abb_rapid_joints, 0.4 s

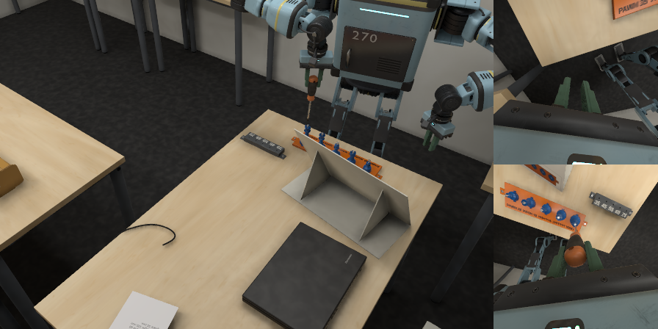R joints 120 46 -103 130 96 -82 -118, 351 -177 1034, 0 0 -100, 33 -94 0, 33. L joints 92 64 -105 128 -112 73 24, 328 277 865, 0 0 -100, -71 -71 1, 21. Torso joints 482. Base. Camera 1688 98 1898, -67 -27 -69, -37 93 0
T_ROB_R: MoveAbsJ [120.4,46.5,-102.6,129.5,96.4,-82.3,-118.0], vmax, fine, tool0;
T_ROB_R: g_MoveTo 32.8;
T_ROB_L: MoveAbsJ [91.7,64.0,-104.7,128.5,-112.4,72.8,23.7], vmax, fine, tool0;
T_ROB_L: g_MoveTo 21.0;
Set_torso [482.2];
Set_base [0.0,0.0,0.0];

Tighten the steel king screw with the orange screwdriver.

T_ROB_R: MoveAbsJ [117.9,46.0,-104.0,130.0,93.0,-80.9,-116.7], vmax, fine, tool0;
T_ROB_R: g_MoveTo 0.0;
Set_base [-0.1,-0.1,0.0];
